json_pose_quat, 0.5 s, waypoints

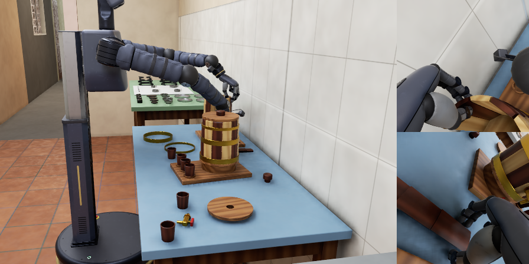R 574 -180 16, -14 1 -99, -5 -100 0, 47, tips 15 16 125, 24 78 125, 6 78 126, -10 40 66, -21 39 60. L 664 24 218, 4 1 -100, -89 46 -3, 5, tips 15 -36 124, 24 -55 126, 7 -56 125, -10 -43 56, -22 -42 51. Base. Camera 117 -1744 559, 20 94 -27, 98 -20 2
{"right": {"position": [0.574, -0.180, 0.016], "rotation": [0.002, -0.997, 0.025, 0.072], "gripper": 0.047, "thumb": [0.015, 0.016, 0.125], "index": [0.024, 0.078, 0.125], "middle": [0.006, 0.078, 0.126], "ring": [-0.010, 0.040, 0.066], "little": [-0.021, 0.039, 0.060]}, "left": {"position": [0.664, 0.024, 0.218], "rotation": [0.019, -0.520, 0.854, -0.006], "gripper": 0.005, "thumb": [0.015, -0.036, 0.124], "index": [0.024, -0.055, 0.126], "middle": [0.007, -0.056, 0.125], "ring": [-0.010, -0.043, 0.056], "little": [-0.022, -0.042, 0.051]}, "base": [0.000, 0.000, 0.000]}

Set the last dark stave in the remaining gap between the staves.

{"right": {"gripper": 0.031, "thumb": [0.015, 0.024, 0.125], "index": [0.024, 0.070, 0.125], "middle": [0.006, 0.068, 0.126]}, "left": {"position": [0.664, 0.024, 0.217], "gripper": 0.009, "thumb": [0.015, -0.033, 0.124], "index": [0.025, -0.058, 0.126], "middle": [0.007, -0.059, 0.125], "little": [-0.021, -0.041, 0.052]}}
